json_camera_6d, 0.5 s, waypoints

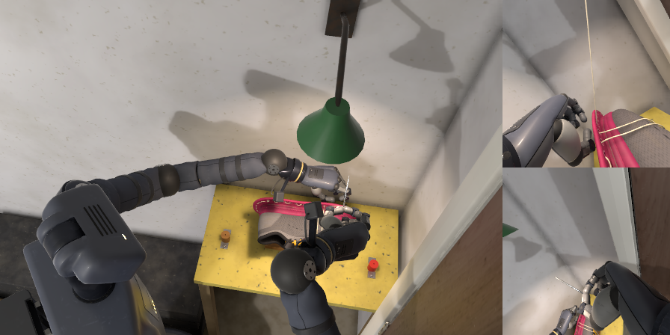R 179 80 1001, 3 -43 90, 99 11 2, 0, tips 17 40 107, 19 50 108, 6 44 69, -10 41 61, -21 40 56. L 247 93 1457, 52 59 62, -83 18 52, 5, tips 18 -33 106, 18 -61 108, 7 -44 74, -10 -40 66, -22 -39 60. Base. Camera 1487, 1 -55 -83
{"right": {"position": [0.179, 0.080, 1.001], "rotation": [0.109, -0.894, -0.434, 0.994, 0.112, 0.020], "gripper": 0.000, "thumb": [0.017, 0.040, 0.107], "index": [0.019, 0.050, 0.108], "middle": [0.006, 0.044, 0.069], "ring": [-0.010, 0.041, 0.061], "little": [-0.021, 0.040, 0.056]}, "left": {"position": [0.247, 0.093, 1.457], "rotation": [-0.194, 0.788, -0.585, -0.833, 0.183, 0.523], "gripper": 0.005, "thumb": [0.018, -0.033, 0.106], "index": [0.018, -0.061, 0.108], "middle": [0.007, -0.044, 0.074], "ring": [-0.010, -0.040, 0.066], "little": [-0.022, -0.039, 0.060]}, "base": [0.000, 0.000, 0.000]}

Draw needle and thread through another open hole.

{"right": {"position": [0.169, 0.074, 0.900], "rotation": [0.077, -0.783, -0.617, 0.996, 0.092, 0.008], "gripper": 0.000, "thumb": [0.018, 0.044, 0.105], "index": [0.020, 0.045, 0.105], "middle": [0.006, 0.044, 0.069], "ring": [-0.010, 0.041, 0.061], "little": [-0.021, 0.039, 0.056]}, "left": {"position": [0.246, 0.093, 1.457], "rotation": [-0.194, 0.788, -0.585, -0.833, 0.183, 0.523], "gripper": 0.004, "thumb": [0.018, -0.033, 0.106], "index": [0.018, -0.061, 0.108], "middle": [0.007, -0.044, 0.074], "ring": [-0.010, -0.040, 0.066], "little": [-0.021, -0.039, 0.060]}, "base": [0.000, 0.000, 0.000]}
